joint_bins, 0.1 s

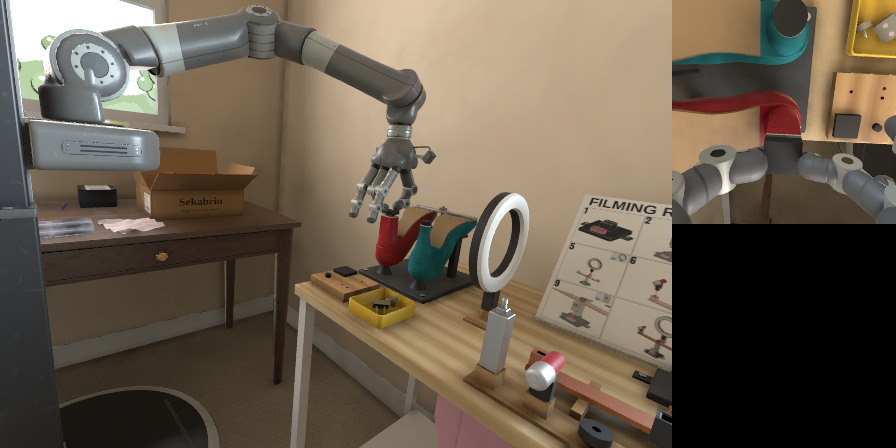R joints -1 63 -58 80 33 80 98, 609 -345 179, 1 0 -100, -100 8 -1, 24, tips 0 -26 158, 30 95 176, 0 22 160, -30 96 176. Torso joints 779. Base. Camera -63 -826 312, 69 69 -22, 72 -69 8

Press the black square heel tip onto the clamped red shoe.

127 130 127 128 130 128 127 15 128 128 128 128 128 128 128 128 128 128 128 128 128 128 128 128
